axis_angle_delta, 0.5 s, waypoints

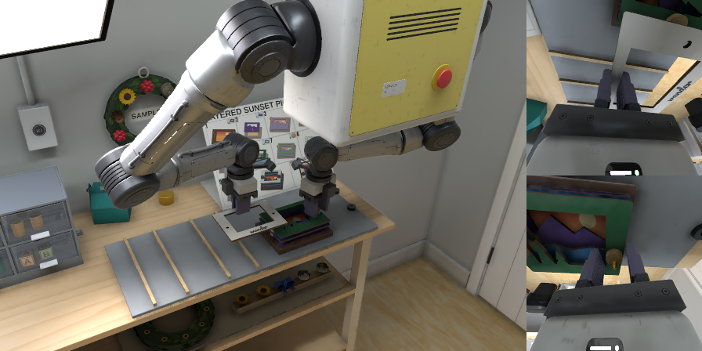R 243 -77 75, -1 0 -100, 24 -97 0, 37. L 308 129 109, 0 1 -100, -100 2 0, 13. Base. Camera -609 592 814, 74 -43 -51, -50 -87 1

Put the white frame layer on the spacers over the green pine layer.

right position: 0.6 -0.9 3.6; gripper: 3.7
left position: -0.2 -5.9 0.0; rotation: -0.01 1.00 -0.02 0.1; gripper: 0.0
base: 0.0 0.0 0.0
